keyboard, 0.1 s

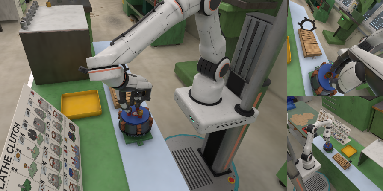R -32 507 623, 4 100 6, 55 -7 83, 21, tips 22 48 175, 34 88 178, 9 93 179, -14 58 88, -31 56 80. Base. Camera 1498, 2 59 81, 100 -4 0

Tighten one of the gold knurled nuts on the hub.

> d8 f1 s2 q12 z4 thumb 0 -1 0 ring -1 0 2
